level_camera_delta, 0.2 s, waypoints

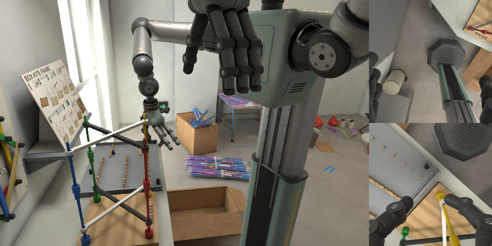R -113 447 878, 7 100 1, 81 -6 -59, 40, tips 0 -32 145, 23 102 129, 0 26 147, -23 103 129. L 44 67 377, 0 100 0, -47 0 88, 126, tips 0 76 145, 23 -74 147, 0 -74 147, -23 -74 147. Base. Camera 670, 1 38 93, 100 -2 0

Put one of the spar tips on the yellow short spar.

R502563505498500501485t500505499i500498501m500493498r500498501 L500500500 B500500500
